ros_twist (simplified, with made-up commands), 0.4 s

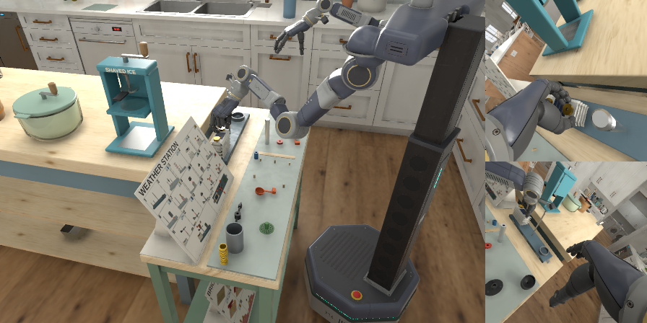R 584 -116 1118, 10 14 -99, 57 80 17, 96, tips 15 -12 123, 21 106 124, 4 106 125, -13 107 122, -28 104 102. L 590 317 917, 0 0 -100, -30 -95 0, 31, tips 15 -24 124, 24 -69 125, 6 -70 126, -10 -40 65, -21 -40 59. Base. Camera -356 1167 1705, 56 -57 -61, -73 -69 -2

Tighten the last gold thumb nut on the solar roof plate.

right_twist: {linear: {x: 0.001, y: -0.002, z: -0.001}, angular: {x: 0.00, y: 0.00, z: 0.00}}
right_gripper: {position: 0.096}
right_thumb: {thumb_x: 0.000, thumb_y: 0.000, thumb_z: 0.000}
right_index: {index_x: 0.000, index_y: 0.000, index_z: 0.000}
right_middle: {middle_x: 0.000, middle_y: 0.000, middle_z: 0.000}
right_ring: {ring_x: 0.000, ring_y: 0.000, ring_z: 0.000}
right_little: {little_x: 0.000, little_y: 0.000, little_z: 0.000}
left_twist: {linear: {x: 0.001, y: -0.002, z: 0.000}, angular: {x: 0.01, y: 0.01, z: 1.20}}
left_gripper: {position: 0.031}
left_thumb: {thumb_x: 0.000, thumb_y: 0.000, thumb_z: 0.000}
left_index: {index_x: 0.000, index_y: 0.000, index_z: 0.000}
left_middle: {middle_x: 0.000, middle_y: 0.000, middle_z: 0.000}
left_ring: {ring_x: 0.000, ring_y: 0.000, ring_z: 0.000}
left_little: {little_x: -0.001, little_y: 0.003, little_z: 0.002}
cmd_vel: {linear: {x: 0.000, y: 0.000}, angular: {z: 0.000}}
